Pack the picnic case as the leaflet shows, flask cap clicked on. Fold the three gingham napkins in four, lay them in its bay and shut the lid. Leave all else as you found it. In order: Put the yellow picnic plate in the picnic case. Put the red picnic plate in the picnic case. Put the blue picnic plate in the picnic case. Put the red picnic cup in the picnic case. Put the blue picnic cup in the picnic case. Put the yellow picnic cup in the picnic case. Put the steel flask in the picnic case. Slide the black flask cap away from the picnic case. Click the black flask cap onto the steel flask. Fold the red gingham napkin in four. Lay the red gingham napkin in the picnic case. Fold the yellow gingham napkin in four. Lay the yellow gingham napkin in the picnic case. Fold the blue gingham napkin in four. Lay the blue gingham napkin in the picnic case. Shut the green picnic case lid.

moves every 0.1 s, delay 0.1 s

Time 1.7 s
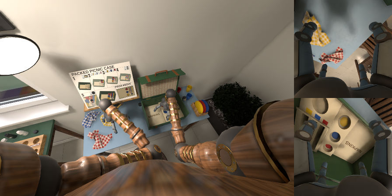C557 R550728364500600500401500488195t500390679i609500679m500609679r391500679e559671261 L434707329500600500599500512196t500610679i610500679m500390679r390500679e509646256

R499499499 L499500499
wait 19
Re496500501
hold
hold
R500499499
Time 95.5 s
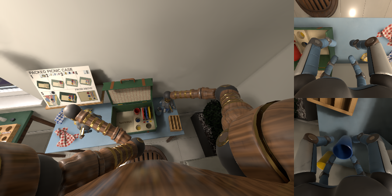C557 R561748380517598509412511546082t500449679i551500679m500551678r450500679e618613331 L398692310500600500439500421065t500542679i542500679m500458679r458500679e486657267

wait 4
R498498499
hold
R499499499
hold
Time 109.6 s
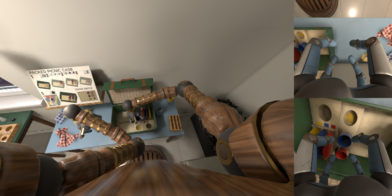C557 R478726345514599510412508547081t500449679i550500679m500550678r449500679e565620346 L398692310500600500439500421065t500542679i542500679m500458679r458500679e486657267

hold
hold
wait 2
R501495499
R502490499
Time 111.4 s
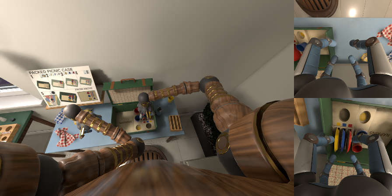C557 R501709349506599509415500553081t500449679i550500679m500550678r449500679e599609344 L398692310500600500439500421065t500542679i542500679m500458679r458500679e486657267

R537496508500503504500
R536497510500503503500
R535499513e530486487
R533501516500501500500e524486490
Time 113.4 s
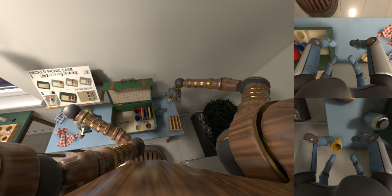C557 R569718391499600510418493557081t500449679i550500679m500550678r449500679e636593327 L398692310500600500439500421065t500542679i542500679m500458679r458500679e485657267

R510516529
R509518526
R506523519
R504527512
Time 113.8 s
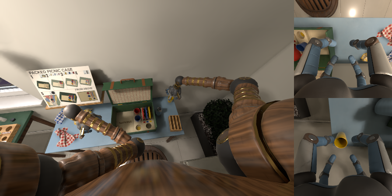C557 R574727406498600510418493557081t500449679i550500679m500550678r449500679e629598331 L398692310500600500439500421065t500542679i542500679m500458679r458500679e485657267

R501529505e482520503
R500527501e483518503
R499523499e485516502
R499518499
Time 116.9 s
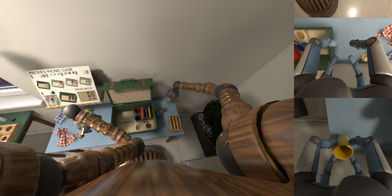C557 R575747410499599510419493558056t500463678i538500678m500538678r462500678e617612332 L398692310500600500439500421065t500542679i542500679m500458679r458500679e485657267

R499490498
R499484498
R499480497
R500476497e509485502
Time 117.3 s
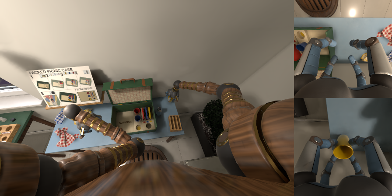C557 R575744410499599511419493558056t500463678i538500678m500538678r462500678e620610332 L398692310500600500439500421065t500542679i542500679m500458679r458500679e485657266

R499473495e511482502
R497469491e514481500
R495467486e516480497
R494468482e516481496
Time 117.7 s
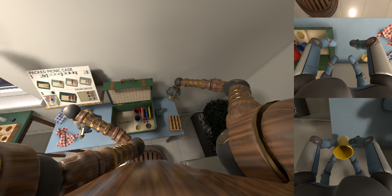C557 R575734409499599511419493558056t500463678i538500678m500538678r462500678e626601332 L398692310500600500439500421065t500542679i542500679m500458679r458500679e485658267

R493470477e516481495
R492472474
R492473473
R491474473
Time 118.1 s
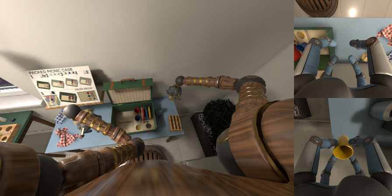C557 R572719399499599511419493558056t500463678i538500678m500538678r462500678e635592329 L398692310500600500439500421065t500542679i542500679m500458679r458500679e485657267

R491473473
R489475472e510486495
R487479472e507488497
R483484472e504493498
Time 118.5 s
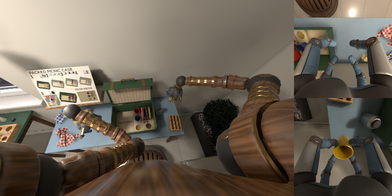C557 R568708387499599511419492558056t500463678i538500678m500538678r462500678e641586325 L398692310500600500439500421065t500542679i542500679m500458679r458500679e485657267

R480488471e501499499
R477491470i490499496m501490496r511501496e498503501
R476493469e496504503
R476493470
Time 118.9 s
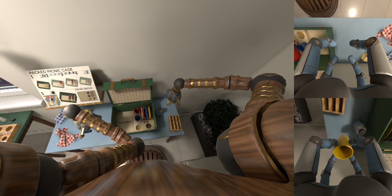C557 R560702375499599511419493558056t500463678i538500678m500538678r462500678e642584324 L398692310500600500439500421065t500542679i542500679m500458679r458500679e485657267

R475493470
R475493470
R475494470
R475494470
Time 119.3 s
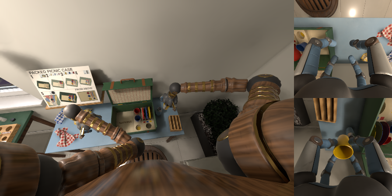C557 R549699362499599511419493558056t500463678i538499678m500538678r462500678e640587325 L398692310500600500439500421065t500542679i542500679m500458679r458500679e485657267

R474494470e488509509
R473495472e485510511
R472497474e482514511
R470500476e480517511
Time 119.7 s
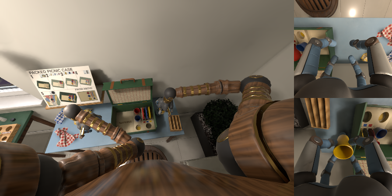C557 R538697350499599511419493558056t500463678i538499678m500538678r462500678e636592328 L398692310500600500439500421065t500542679i542500679m500458679r458500679e485657267

R468501478e477519512
R467501479499500501500e474519512
R467502479e473518512
R467503480
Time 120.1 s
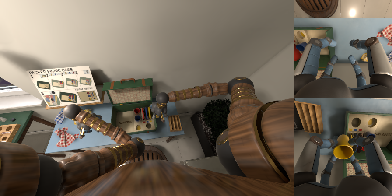C557 R526698341498599510419493558056t500463678i538499678m500538678r462500678e626600333 L398692310500600500439500421065t500542679i542500679m500458679r458500679e486657267

R467504481
R466506483
R466509485
R467512488
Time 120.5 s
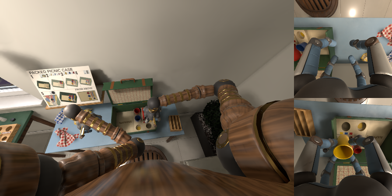C557 R510700332498599510419493558056t500463678i538499678m500538678r462500678e612609338 L398692310500600500439500421065t500542679i542500679m500458679r458500679e486657267

R466515490e466518506
R467516491e466516505
R468517492
R470518492
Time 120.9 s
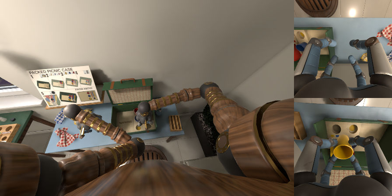C557 R495707328498600510419493558056t500463678i538499678m500538678r462500678e597618340 L398692310500600500439500421065t500542679i542500679m500458679r458500679e486657267

R472520493
R478524494
R485527495
R492528497e490510495
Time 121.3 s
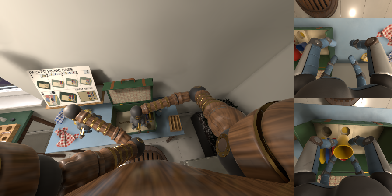C557 R483716326498600510419493558056t500463678i538499678m500538678r462500678e584626339 L398692310500600500439500421065t500542679i542500679m500458679r458500679e486657267

R497526498
R499522499
R500518499
R500514499
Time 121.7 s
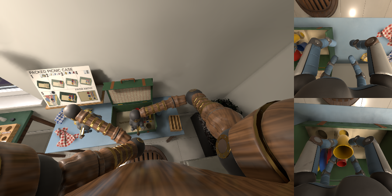C557 R481728325498600510419493558056t500463678i538499678m500538678r462500678e580630336 L398692310500600500439500421065t500542679i542500679m500458679r458500679e486657267

R500509499
R500504499
hold
hold
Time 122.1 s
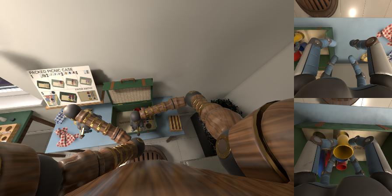C557 R481733325498600510419493558056t500463678i538499678m500538678r462500678e580632335 L398692310500600500439500421065t500542679i542500679m500458679r458500679e486657267

hold
hold
R500500499
R501500499
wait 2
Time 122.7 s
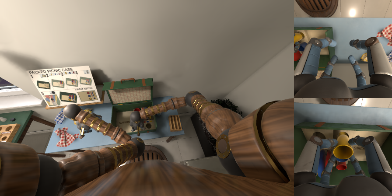C557 R481733325498599510419492558056t500463678i538499678m500538678r462500678e580632335 L398692310500600500439500421065t500542679i542500679m500458679r458500679e486657267

hold
R500500499
R500501499
R500503499
R500504499t500507497i490500497m500491497r510500496
R500505499
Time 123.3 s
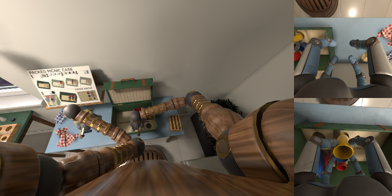C557 R481734325498600510419492558056t500463678i538499678m500538678r462500678e580632334 L398692310500600500439500421065t500542679i542500679m500458679r458500679e486657267

R501505499
R501505499
R500505499
R500505499
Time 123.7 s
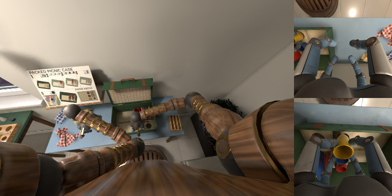C557 R481736325498599510419493558056t500463678i538499679m500538678r463500678e580633334 L398692310500600500439500421065t500542679i542500679m500458679r458500679e486657267

R500504499
R500504499
R500505499e497499501
R500505499
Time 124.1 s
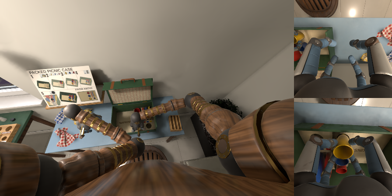C557 R481739325498599510419492558056t500463678i538499679m500538678r463500678e579634333 L398692310500600500439500421065t500542679i542500679m500458679r458500679e486657267

R500505499
R500505499
R500505499
R500505499
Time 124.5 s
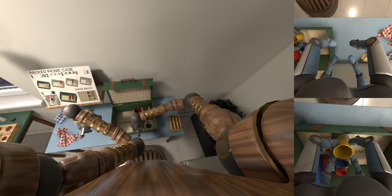C557 R481742325498600510419493558056t500463678i538499679m500538678r463500678e578635333 L398692310500600500439500421065t500542679i542500679m500458679r458500679e486657267

R500504499
R500504499
R500503499
R501502499
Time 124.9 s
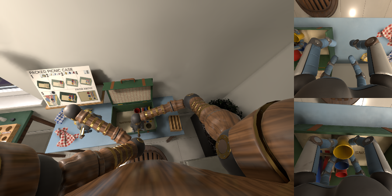C557 R481744325498600510419493558056t500463678i538499679m500538678r463500678e578636332 L398692310500600500439500421065t500542679i542500679m500458679r458500679e486657267

hold
hold
Ri490500496r509500497
Rt500503499i495500499m500495499r504500499
Rt500499500i500500501m500500501r500500501
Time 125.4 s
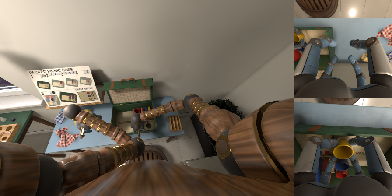C557 R481745325498600510419492558056t500463678i538500678m500538678r462500678e578636332 L398692310500600500439500421065t500542679i542500679m500458679r458500679e486657267

Ri501500500m500501500r499500500
Rt500498499i502500499m500501499r499500499
R500500499t500498500i502500499m500502499r498500499
Rt500497500i503500500m500503500r497500500
Rt500493500i507500500m500507500r493500500
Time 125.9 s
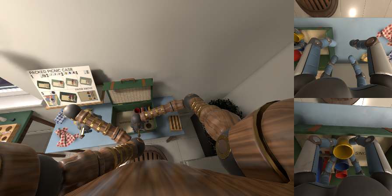C557 R481745325498599510419492558060t500461678i540500679m500540678r461500678e578636332 L398692310500600500439500421065t500542679i542500679m500458679r458500679e486657267

Rt500493500r493500500
Rm500504500
Rt500498501
Rm500501501
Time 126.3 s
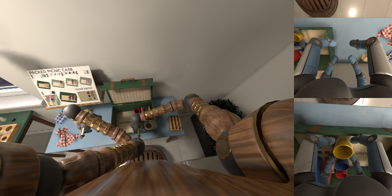C557 R481745325498599510419492558074t500453678i547500679m500547678r453500678e578636332 L398692310500600500439500421065t500542679i542500679m500458679r458500679e486657267

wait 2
R500499499
R500494499
R500488499
R500481499
R500477499
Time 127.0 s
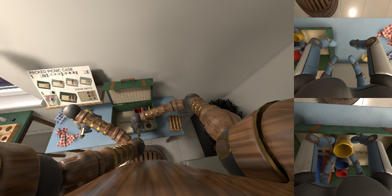C557 R481743325498599510419492558076t500452679i547500679m500548679r453500678e579635332 L398692310500600500439500421065t500542679i542500679m500458679r458500679e486657267

R500475499e503489509
R500475499
R500475500
R500476499
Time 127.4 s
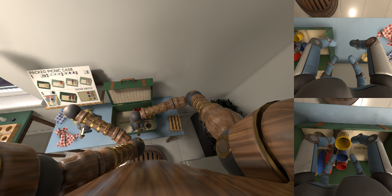C557 R481732325497599510419492558076t500452679i547500679m500548679r453500678e580631336 L398692310500600500439500421065t500542679i542500679m500458679r458500679e486657267

R501480499
R500486499
R500492499
hold
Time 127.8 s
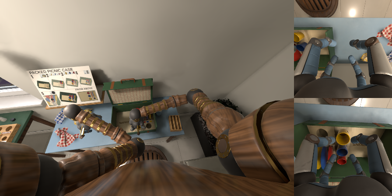C557 R481723325498599510419492558076t500452679i547500679m500548679r453500678e582629337 L398692310500600500439500421065t500542679i542500679m500458679r458500679e486657267

hold
hold
hold
R501496500t500503500i498500501m500497500r502500501
R503492501t500509500i492500501m500491500r507500501
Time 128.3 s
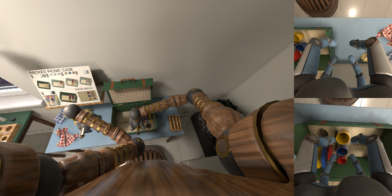C557 R481722325498599510419493558076t500452679i547500679m500548679r453500678e582629337 L398692310500600500439500421065t500542679i542500679m500458679r458500679e486657267

R505487502t500512500i488500500m500487500r511500500
R507484504t500511500i487500500m500488500r513500500e507490507
R511483506t500503499i494500498m500495498r506500498e511487507
R515484508499500500500t500502500i498500500m500498500r502500500
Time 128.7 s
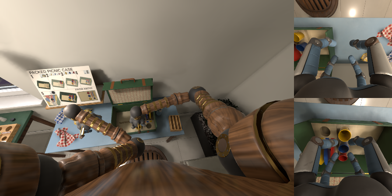C557 R483716327497599510419492558051t500465679i535500679m500535679r464500679e584626339 L398692310500600500439500421065t500542679i542500679m500458679r458500679e486657267

R521486511498500499500t500501500i498500500m500498500r501500500
R527490515498501499500t500505499i494500499m500494499r506500499
R531493516498501499500t500502500i498500500m500498500r502500500
R533496517498501499500t500502499i497500499m500497499r502500499e531483499
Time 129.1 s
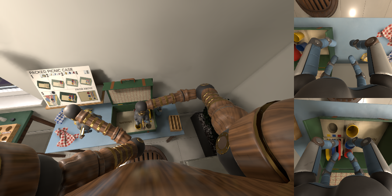C557 R492711332498600508419494558046t500467679i533500679m500533679r466500679e594620340 L398692310500600500439500421065t500542679i542500679m500458679r458500679e486657267

R533497517497501499500t500499501i502500501m500502501r499500501
R532496517497501499500
R532496517498501500500
R532496517498501499500
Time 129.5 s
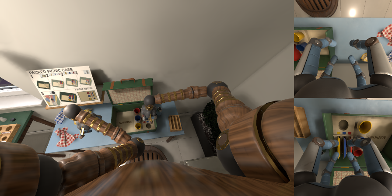C557 R507710339499600504420497560045t500467679i532500679m500532679r467500679e608613338 L398692310500600500439500421065t500542679i542500679m500458679r458500679e486657267

R532497518498501499500e523482496
R531498519498501499500
R529500521
R526502524
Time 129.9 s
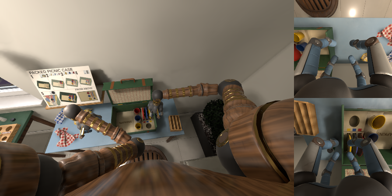C557 R523709349500600501421499561046t500467679i533500679m500533679r467500679e619606335 L398692310500600500439500421065t500542679i542500679m500458679r458500679e486657267

R525503525
R524505526500500500500
R522507525
R519509522
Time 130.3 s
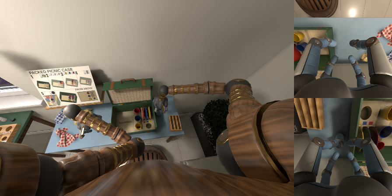C557 R534711361500600500421500561046t500467679i533500679m500533679r467500679e626602332 L398692310500600500439500421065t500542679i542500679m500458679r458500679e486657267

R512513517e498500502
R505517511
R499517507
R497516505
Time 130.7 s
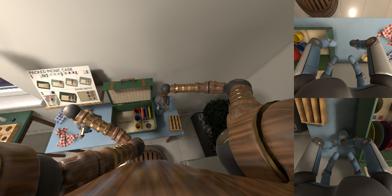C557 R539717368500600500421500561046t500467679i533500679m500533679r467500679e626602332 L398692310500600500439500421065t500542679i542500679m500458679r458500679e485657267

R497513502
R498508501
R498504500
hold
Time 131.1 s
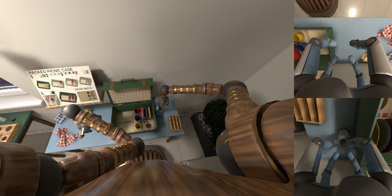C557 R538723369500600500421500561046t500467679i533500679m500533679r467500679e624605332 L398692310500600500439500421065t500542679i542500679m500458679r458500679e486657267

hold
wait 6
R499500499i499500500m500499500r501500500
R499502498
R498504498
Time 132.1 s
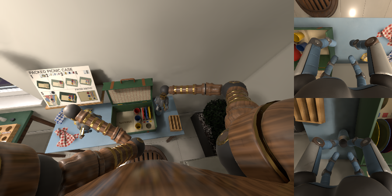C557 R538723369500600500421500561046t500467679i533500679m500533679r467500679e623606332 L398692310500600500439500421065t500542679i542500679m500458679r458500679e485657267

R499505499
R499505499
R499505499
R499505498
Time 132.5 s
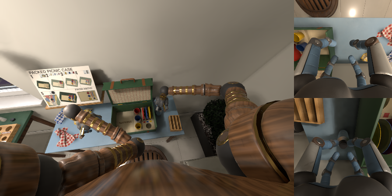C557 R538725369500600500421500561045t500467679i532500679m500532679r468500679e623607331 L398692310500600500439500421065t500542679i542500679m500458679r458500679e486657267

R499504498
R499504498
R499505499
R499505499
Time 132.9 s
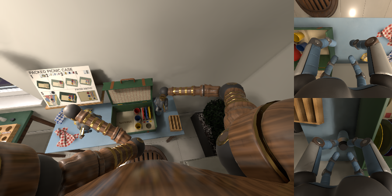C557 R538728369500600500421500561045t500467679i532500679m500532679r468500679e622609331 L398692310500600500439500421065t500542679i542500679m500458679r458500679e486657267

R499504499
R499504499
R499505499
hold
